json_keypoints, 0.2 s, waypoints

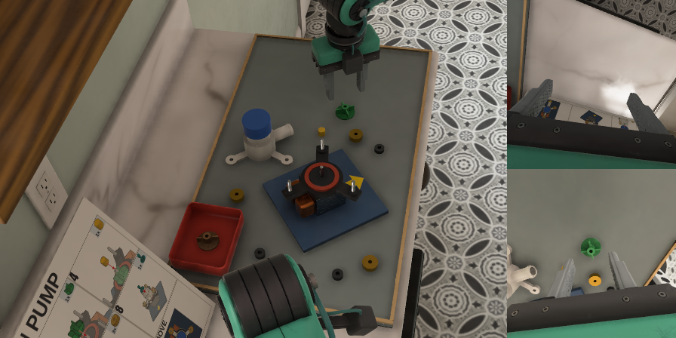R 516 -429 79, 0 0 -100, -93 -37 0, 50. L 574 184 210, 0 0 -100, 0 100 0, 110. Base. Camera 495 464 980, 15 -60 -78, -99 -11 -10
{"right": {"points": [516.3, -428.7, 198.9, 548.1, -415.7, 78.8, 483.5, -441.8, 79.0]}, "left": {"points": [573.8, 183.4, 330.0, 573.6, 248.5, 210.1, 573.6, 118.5, 209.9]}, "base": [0.0, 0.0, 0.000]}

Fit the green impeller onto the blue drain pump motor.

{"right": {"points": [516.3, -429.5, 183.9, 548.2, -415.9, 63.8, 483.4, -441.6, 63.9]}, "left": {"points": [573.5, 183.4, 330.3, 573.3, 248.5, 210.4, 573.4, 118.5, 210.3]}, "base": [0.8, 0.1, 0.001]}
